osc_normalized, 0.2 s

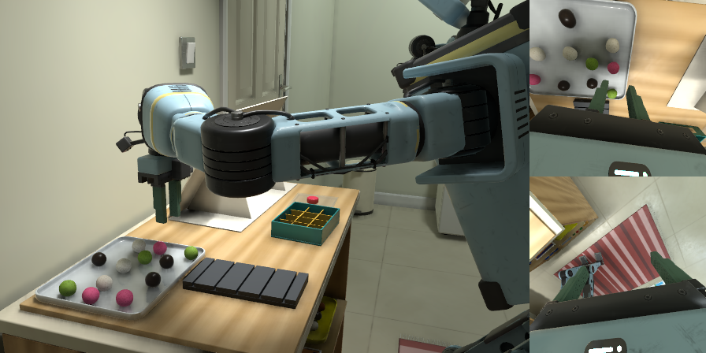R 402 -459 216, -1 -1 -100, 0 -100 1, 110. L 533 419 100, -1 0 -100, 22 -97 0, 33. Base. Camera -160 991 423, 60 -75 -27, -78 -63 2

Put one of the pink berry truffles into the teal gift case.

[0.000, 0.000, 0.000, 0.000, 0.000, 0.000, -1.00, 0.047, 0.088, -0.101, 0.004, 0.002, 0.044, 0.40, 0.000, 0.000, 0.000]
